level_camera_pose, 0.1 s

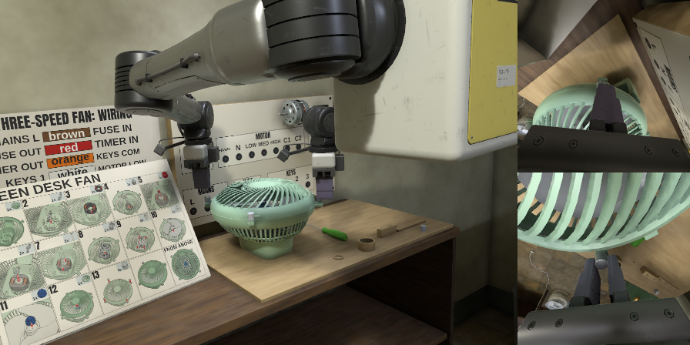R 145 271 1026, 0 100 0, 16 0 99, 14. L -161 242 1084, 0 100 0, 19 0 98, 0. Base. Camera 431, -1 20 98, 100 6 0
R536568507500600500516500599014 L460561521500600500519500598000 B500500500

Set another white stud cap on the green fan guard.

R536569507500600500516500599009
